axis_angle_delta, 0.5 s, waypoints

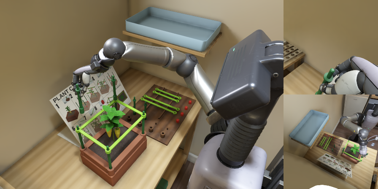R 564 15 1175, -4 47 -88, 100 7 -1, 1, tips 13 30 105, 14 50 105, 5 37 62, -8 30 55. Base. Camera 87 392 1657, 39 -65 -65, -85 -52 1

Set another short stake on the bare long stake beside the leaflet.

position: 3.0 2.8 -4.1; rotation: 0.23 -0.97 -0.11 0.4; gripper: 0.0; thumb: 0.0 0.3 -0.1; index: 0.0 -0.3 -0.1; middle: 0.0 0.0 -0.1; ring: 0.0 0.0 0.0
